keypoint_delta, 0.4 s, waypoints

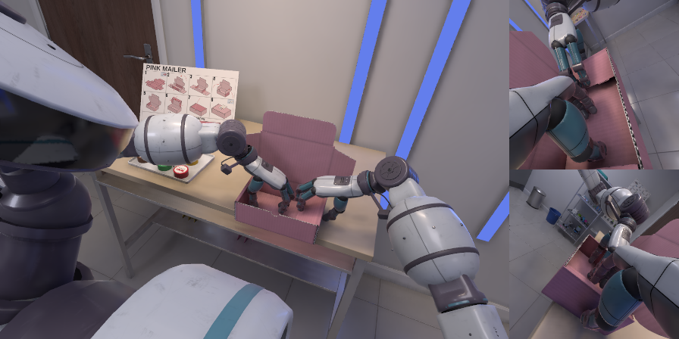R 201 596 640, -21 95 23, -91 -28 31, 58, tips 22 19 153, 30 97 155, 6 99 154. L 68 622 685, 1 100 2, -99 1 11, 59, tips 21 -18 153, 30 -98 155, 5 -98 155. Base. Camera 1445, 2 58 82, 100 -4 0

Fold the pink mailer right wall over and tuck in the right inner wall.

R494503499497493509536512496t500507499i500494499m500495500 L498514500507501497498499499t506499501i500501500 B500500500
